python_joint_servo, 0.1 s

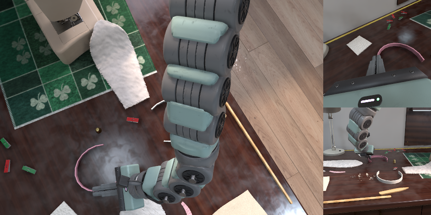R joints 7 22 -25 -11 -103 -21 -39, 702 190 26, 75 -29 -59, -35 -94 0, 2. Torso joints 452. Camera 517 225 892, -10 -18 -98, -87 49 0
arm.servo_j([0.129, 0.376, -0.443, -0.197, -1.790, -0.362, -0.675])
arm.gripper.move(0.002)
torso.move(0.452)

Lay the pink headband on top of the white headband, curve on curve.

arm.servo_j([0.157, 0.397, -0.480, -0.214, -1.728, -0.363, -0.658])
arm.gripper.move(0.000)
